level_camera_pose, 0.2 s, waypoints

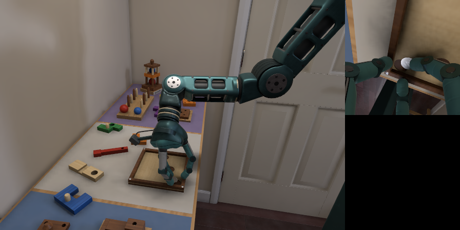R 22 448 509, 17 96 -24, 43 15 89, 31, tips 0 -25 152, 18 10 151, -22 12 152. Base. Camera 477, 2 45 89, 100 -4 0
R505612377517596476543515589031t500500500i500500500m500500500 B500500500

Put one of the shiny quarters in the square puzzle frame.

R507612375517596476543515589032t500499500i501500500m500501500 B501500500
